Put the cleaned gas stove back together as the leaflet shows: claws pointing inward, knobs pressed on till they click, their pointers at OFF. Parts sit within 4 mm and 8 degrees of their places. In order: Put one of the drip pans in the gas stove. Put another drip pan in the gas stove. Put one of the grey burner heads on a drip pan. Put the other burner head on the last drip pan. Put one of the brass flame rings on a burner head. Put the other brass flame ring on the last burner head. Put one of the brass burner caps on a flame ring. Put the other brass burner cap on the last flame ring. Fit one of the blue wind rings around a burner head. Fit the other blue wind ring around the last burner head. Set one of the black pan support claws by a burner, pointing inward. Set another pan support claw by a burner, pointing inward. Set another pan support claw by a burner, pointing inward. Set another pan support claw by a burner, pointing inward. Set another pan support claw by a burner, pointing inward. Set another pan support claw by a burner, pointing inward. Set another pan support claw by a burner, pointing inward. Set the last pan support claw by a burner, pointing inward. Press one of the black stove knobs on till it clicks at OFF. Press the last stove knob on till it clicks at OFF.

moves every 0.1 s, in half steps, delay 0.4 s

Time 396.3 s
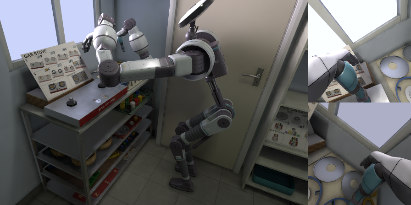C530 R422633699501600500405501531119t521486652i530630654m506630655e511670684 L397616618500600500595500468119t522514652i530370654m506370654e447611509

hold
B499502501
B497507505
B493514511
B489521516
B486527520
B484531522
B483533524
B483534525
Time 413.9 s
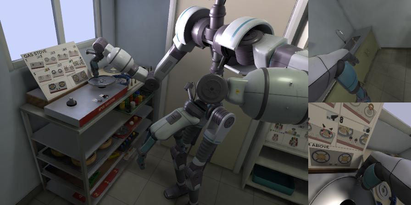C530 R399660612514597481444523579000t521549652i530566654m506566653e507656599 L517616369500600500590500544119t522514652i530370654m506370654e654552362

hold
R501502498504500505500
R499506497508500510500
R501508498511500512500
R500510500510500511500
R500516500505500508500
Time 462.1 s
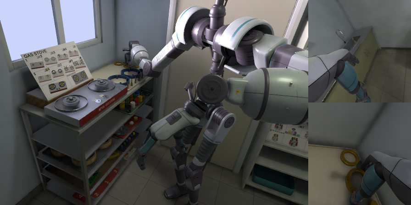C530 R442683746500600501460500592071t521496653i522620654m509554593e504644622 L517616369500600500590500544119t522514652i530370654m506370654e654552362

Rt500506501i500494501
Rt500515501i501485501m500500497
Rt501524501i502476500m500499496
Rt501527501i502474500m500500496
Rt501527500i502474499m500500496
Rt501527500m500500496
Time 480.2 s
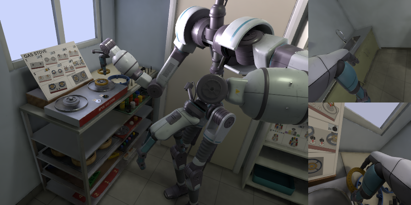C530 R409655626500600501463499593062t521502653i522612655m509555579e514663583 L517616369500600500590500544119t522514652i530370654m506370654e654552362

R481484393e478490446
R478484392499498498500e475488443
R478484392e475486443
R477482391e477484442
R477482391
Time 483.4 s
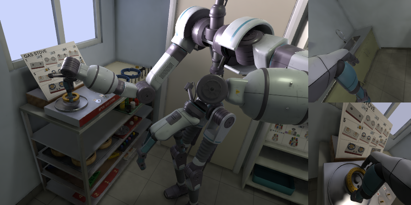C530 R383658524501600502460499592062t522502653i522613655m509556578e494648534 L517616369500600500590500544119t522514652i530370654m506370654e654552362

hold
hold
Rt501513501i500487501
Rt499500500i500499500
Rt500499500i500501500
hold
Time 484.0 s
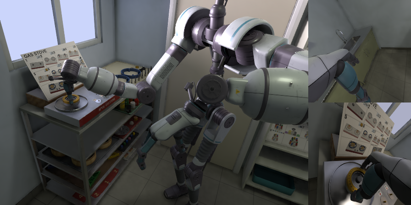C530 R383661524501600502460499592063t522501653i522613655m509556578e494649534 L517616369500600500590500544119t522514652i530370654m506370654e654552362

Rt500499500
Ri500501500
Rt500496500i500505500m500500501
Rt500495500i500507500m500499506
Rt500497500i500504500m500500507
Rm500500507
Rm500500507
Rm500499506
Rm500499505
hold
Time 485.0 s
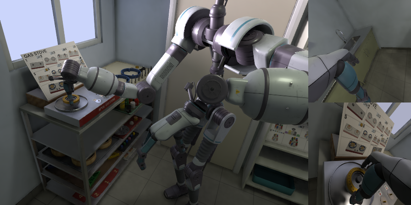C530 R383661524501600502460499592073t521495653i522621655m509555584e494649534 L517616369500600500590500544119t522514652i530370654m506370654e654552362

hold
R500492500
R500482500
R500468500
R500462500
R500466500
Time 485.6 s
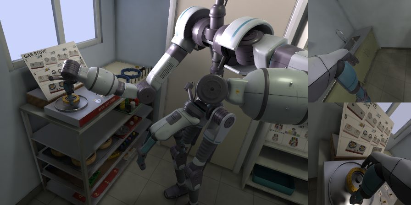C530 R383661524501600502460499592072t521495653i522621655m509554592e494649534 L517616369500600500590500544119t522514652i530370654m506370654e654552362

R500476500
hold
R500496500
hold
hold
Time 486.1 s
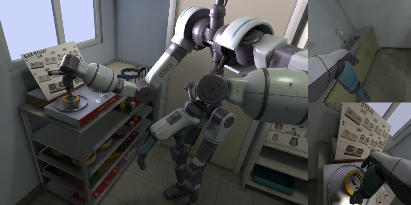C530 R383653524501600502460499592072t521495653i522621655m509554592e492647534 L517616369500600500590500544119t522514652i530370654m506370654e654552362

hold
Rt500499500i501501500m500500505
Rt500497500i504504500m499502525
Rt500494499i506507499m497527550
Rt500493499i507507499m497567553
Rm499564533
Rm500547510
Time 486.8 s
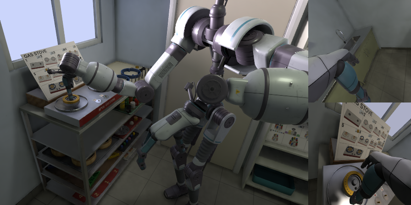C530 R383652524501600502460499592072t521495653i522621655m509554594e492646533 L517616369500600500590500544119t522514652i530370654m506370654e654552362

Rm500520500
hold
hold
R502486506t500507502i500498501m500497500
R507472518500504500500t500511501i500494501m500493500
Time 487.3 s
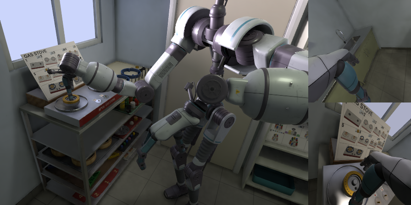C530 R383652524501600502460499592118t521487652i530630654m506621655e492646533 L517616369500600500590500544119t522514652i530370654m506370654e654552362

R516468546501512502500t500513501i500491501m500490500e502500499
R527476576501522502500t500511500i500491500m500489500e516506485
R535490595498528501500t500510500i500494499m500489500e523510481
R538500605500532500500t500510500i500494499m500489500e524512488
R541510608501534502500t500511500i500492500m500489500e520514497
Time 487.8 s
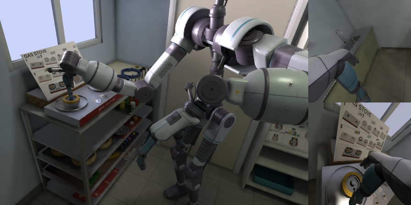C530 R384649526501600502461499592113t521493653i530626655m506626654e491646534 L517616369500600500590500544119t522514652i530370654m506370654e654552362

R539512610501534502500t500511500i500490500m500489500e517514502
R539514610503534500500t500510500i500490500m500489500e513510507
R539510610503534500500t500509500i500490500m500490500e509508511
R539512610504534502500t500508500i500490500m500490500e506508513
R539514610503534500500t500508500i500489500m500494500e501508517
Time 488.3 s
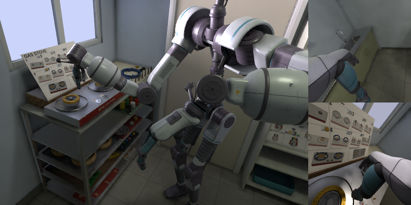C530 R392647550499600501485499599080t521510653i530612655m506608654e496649531 L517616369500600500590500544119t522514652i530370654m506370654e654552362

R539512610503534500500t500502500i500489500m500495500e496504521
R539510610504534502500t500502500i500494500m500496500e493502523
R539512610504534502500m500499500e492502525
R539512610501534502500t501509498i500494498m500497499e486498524
R538510608501534502500t500502500i500499500m500499500e478492515
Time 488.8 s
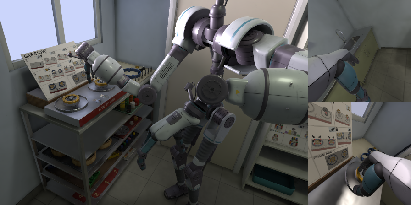C530 R403650578498600502516499599050t521524654i530596655m506593654e498651534 L517616369500600500590500544119t522514652i530370654m506370654e654552362

R538510608504534502500t500505499i500496499m500498499e475486507
R538512608504534502500t500498501i500502501m500500501e465474492
R538510608503534500500e451458480
R538512608504534499500e443450484
R538514608504534499500t500499500e453466517
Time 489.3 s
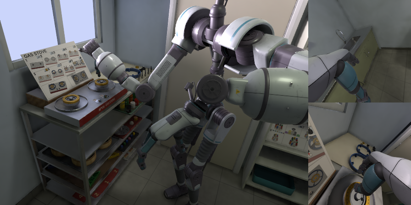C530 R413652607497600503545499589037t522530653i530586654m506589654e495651539 L517616369500600500590500544119t522514652i530370654m506370654e654552362

R538512608506534501500e464484552
R537512611506534501500e461480557
R537510611504534502500e452468552
R538510608503532500500e459472564
R538510605503532500500e457468568
